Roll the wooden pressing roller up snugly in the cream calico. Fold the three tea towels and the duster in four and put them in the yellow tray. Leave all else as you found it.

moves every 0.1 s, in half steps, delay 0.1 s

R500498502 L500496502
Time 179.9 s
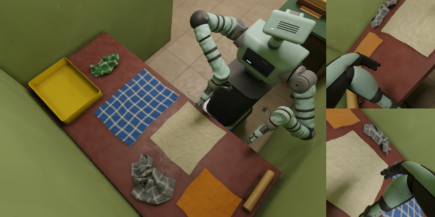C566 R563748370500600500425500434081t513490603i518589604m503590605e549671446 L632763324500600500575500567081t513510603i518411604m503410605e709762330

B504497503
B515491509
R496498503 L496498503 B529483516
B538478522
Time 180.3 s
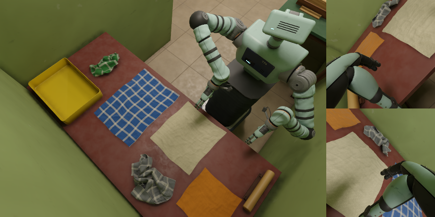C566 R561747368499600500426499432081t513490603i518589604m503590605e546671444 L631762323499600500573500568081t513510603i518411604m503410605e707762329

B541477524
B537479521
B526484515
B511493507
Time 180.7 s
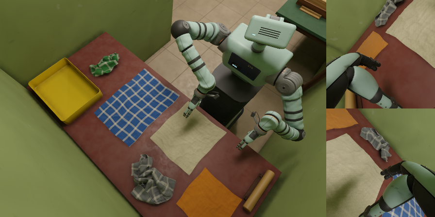C566 R543749355501600501431501427081t513490603i518589604m503590605e524671430 L616763315501600501568499573081t513510603i518411604m503410605e694762328

hold
hold
hold
hold
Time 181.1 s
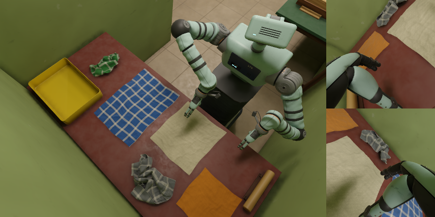C566 R546747356499600500431499427081t513490603i518589604m503590605e524671429 L620762316500600500568500573081t513510603i518411604m503410605e695762328

hold
hold
hold
hold
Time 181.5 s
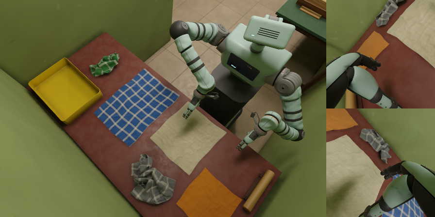C566 R545748355500600500431500427081t513490603i518589604m503590605e524671429 L618763316500600500568500573081t513510603i518411604m503410605e694762328

hold
hold
R498488502e500494502 L498486502e525448479
R501468504498500500500e505478505 L501468504e553384464
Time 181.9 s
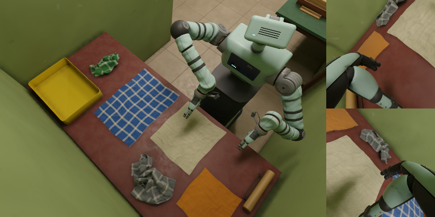C566 R545748356500600500431500427081t513490603i518589604m503590605e524671429 L618763316500600501568500573081t513510603i518411604m503410605e694762328

R503452506e510464508 L503452506498500502500e552356471
R503446506e510458508 L503444506e539354477
R501446504e509460507 L501444504e526368483
R498454502e509462505 L498452500e515392493
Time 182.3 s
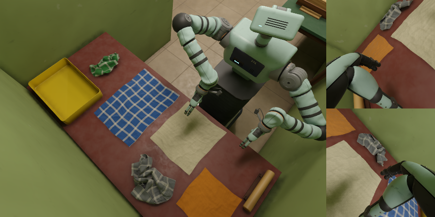C566 R546737356499600499431499427081t513490603i518589604m503590605e526663432 L619752316499600499568501573081t513510603i518411604m503410605e705733321

R498460500e509462503 L498456500e510408498
R498462500e508466501 L500460500e506418501
R498472502e506472499 L500472502e504432501
R499488504500500500500e503486495 L500486502502500500500e500452500
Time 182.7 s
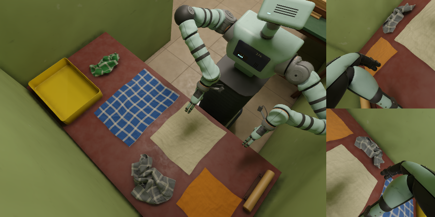C566 R545728355500600500431500427081t513490603i518589604m503590605e528654433 L618743316500600500568501573081t513510603i518411604m503410605e708710321

R498498502 L500496502e498480500
Le498498500
R500496502500500500500
hold
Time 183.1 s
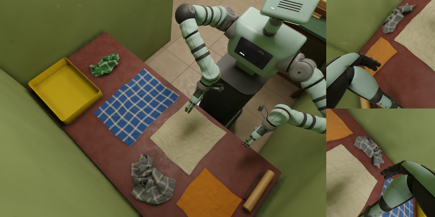C566 R545728355500600500431500427081t513490603i518589604m503590605e528652432 L618743316500600501568500573081t513510603i518411604m503410605e708704321

R501494504 L501494504t500499500i500501500m500502500
L498496498498496500500t500495501i500505501m500505500
L494498487498492498500t500496501i500506501m500505500
L487500474500484498500t500495501m500505500
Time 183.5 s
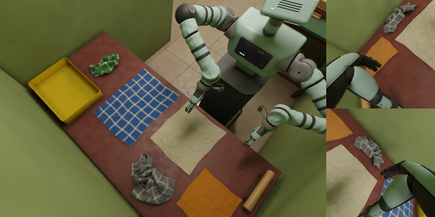C566 R545728356500600500431500427081t513490603i518589604m503590605e528652432 L618743315500600500567500575081t513507604i518414605m503414605e708704321

L483502462500478500500t500492501i500504501m500501500
L484502454498474500500t500498500i500501500m500501500
L483504450498470500500m500501500
L487506451498468500500
